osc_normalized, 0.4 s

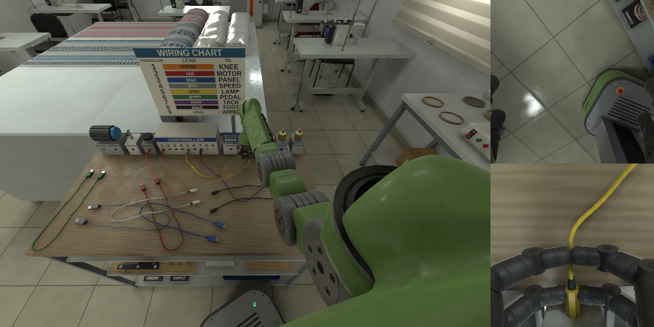R 625 -365 30, -5 3 -100, 52 86 0, 0, tips 18 -7 131, 18 5 131, -18 11 129, -18 -12 130. L 297 501 26, 0 0 -100, 38 -93 0, 126, tips 18 74 147, 18 -74 147, -18 -74 147, -18 74 147. Base. Head -30 50. Camera 95 -36 710, 56 -32 -76, -50 -87 0

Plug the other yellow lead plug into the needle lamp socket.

[-0.057, 0.031, -0.013, 0.000, 0.000, 0.000, 1.00, 0.000, 0.000, 0.000, 0.000, 0.000, 0.000, 0.000, 0.000, 0.000, 0.000, 0.000, 0.000, 0.006, -0.004, 0.000, 0.000, 0.000, 0.000, -1.00, 0.000, 0.000, 0.000, 0.000, 0.000, 0.000, 0.000, 0.000, 0.000, 0.000, 0.000, 0.000, 0.002, -0.001, 0.000, 0.000, 0.000]
